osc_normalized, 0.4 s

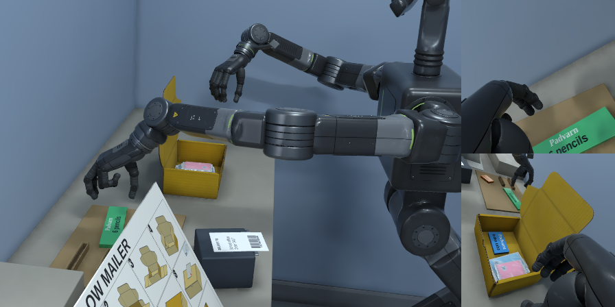R 490 -317 1023, -1 24 -97, 66 73 17, 39, tips 15 20 125, 21 74 125, 4 74 125, -12 75 121, -28 77 109. L 710 194 920, 2 1 -100, -98 -19 -2, 67, tips 15 -6 124, 24 -88 125, 6 -88 126, -10 -41 66, -21 -39 60. Base. Camera 404 1346 1502, 4 -93 -37, -99 -7 8

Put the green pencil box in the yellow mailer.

[0.000, 0.000, 0.000, 0.000, 0.000, 0.000, 0.17, 0.000, 0.000, 0.000, 0.000, 0.000, 0.000, 0.000, 0.000, 0.000, 0.000, 0.000, 0.000, 0.000, 0.000, 0.000, -0.002, -0.012, -0.262, 0.002, 0.002, -0.049, -0.40, 0.000, 0.000, 0.000, 0.000, 0.000, 0.000, 0.000, 0.000, 0.000, 0.000, 0.000, 0.000, 0.000, 0.000, 0.000, 0.000, 0.000, 0.000]
